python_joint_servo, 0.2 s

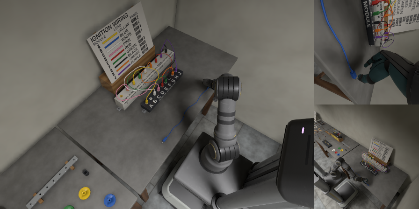R joints 40 30 -28 120 -60 -33 0, 305 -414 913, -2 -57 -82, 100 -3 0, 16, tips 12 19 104, 13 60 106, 6 36 62. Torso joints 579. Base. Camera 136 379 1873, 31 -43 -85, -81 -59 1
arm.servo_j([0.691, 0.523, -0.494, 2.103, -1.048, -0.577, 0.003])
arm.gripper.move(0.016)
arm.move_thumb(0.012, 0.019, 0.104)
arm.move_index(0.013, 0.060, 0.106)
arm.move_middle(0.006, 0.036, 0.062)
torso.move(0.579)
base.move(0.000, 0.000, 0.000)

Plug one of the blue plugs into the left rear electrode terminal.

arm.servo_j([0.697, 0.557, -0.492, 2.088, -1.018, -0.592, -0.018])
arm.move_index(0.013, 0.059, 0.106)
arm.move_middle(0.005, 0.036, 0.062)
